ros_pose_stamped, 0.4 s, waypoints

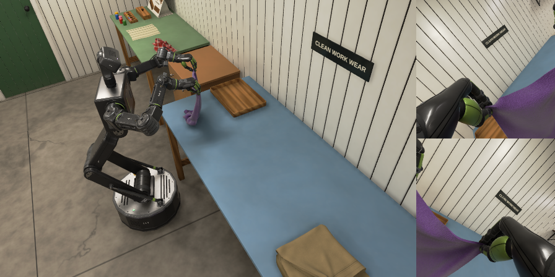R 521 -121 377, 50 7 -87, 86 13 50, 0, tips 15 40 124, 22 50 125, 3 49 125, -13 47 122, -28 49 110. L 525 130 378, 50 -5 -87, -86 11 -50, 0, tips 16 -36 124, 21 -49 125, 6 -46 125, -13 -47 122, -28 -49 109. Base. Camera 504 -1697 1419, 2 74 -67, 99 -11 -9
right_pose: {position: {x: 0.5212, y: -0.1212, z: 0.3774}, orientation: {x: 0.630, y: 0.732, z: 0.196, w: 0.170}}
right_gripper: {position: 0.0000}
right_thumb: {thumb_x: 0.0145, thumb_y: 0.0402, thumb_z: 0.1243}
right_index: {index_x: 0.0217, index_y: 0.0496, index_z: 0.1255}
right_middle: {middle_x: 0.0031, middle_y: 0.0488, middle_z: 0.1252}
right_ring: {ring_x: -0.0126, ring_y: 0.0471, ring_z: 0.1220}
right_little: {little_x: -0.0279, little_y: 0.0488, little_z: 0.1096}
left_pose: {position: {x: 0.5248, y: 0.1299, z: 0.3784}, orientation: {x: -0.638, y: 0.725, z: -0.191, w: 0.175}}
left_gripper: {position: 0.0000}
left_thumb: {thumb_x: 0.0157, thumb_y: -0.0360, thumb_z: 0.1238}
left_index: {index_x: 0.0211, index_y: -0.0493, index_z: 0.1252}
left_middle: {middle_x: 0.0057, middle_y: -0.0460, middle_z: 0.1249}
left_ring: {ring_x: -0.0128, ring_y: -0.0466, ring_z: 0.1218}
left_little: {little_x: -0.0281, little_y: -0.0491, little_z: 0.1094}
base: {forward: 0.0000, left: 0.0000, turn_left: 0.000}

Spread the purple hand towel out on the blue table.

right_pose: {position: {x: 0.5207, y: -0.1210, z: 0.4251}, orientation: {x: 0.629, y: 0.733, z: 0.196, w: 0.170}}
right_thumb: {thumb_x: 0.0187, thumb_y: 0.0714, thumb_z: 0.1084}
right_index: {index_x: 0.0187, index_y: 0.0309, index_z: 0.1165}
right_middle: {middle_x: 0.0047, middle_y: 0.0400, middle_z: 0.1203}
right_ring: {ring_x: -0.0126, ring_y: 0.0475, ring_z: 0.1220}
right_little: {little_x: -0.0279, little_y: 0.0487, little_z: 0.1096}
left_pose: {position: {x: 0.5249, y: 0.1298, z: 0.4261}, orientation: {x: -0.637, y: 0.726, z: -0.191, w: 0.175}}
left_thumb: {thumb_x: 0.0186, thumb_y: -0.0655, thumb_z: 0.1101}
left_index: {index_x: 0.0190, index_y: -0.0311, index_z: 0.1162}
left_middle: {middle_x: 0.0051, middle_y: -0.0393, middle_z: 0.1201}
left_ring: {ring_x: -0.0128, ring_y: -0.0473, ring_z: 0.1218}
left_little: {little_x: -0.0279, little_y: -0.0494, little_z: 0.1094}
base: {forward: 0.0001, left: -0.0002, turn_left: 0.000}
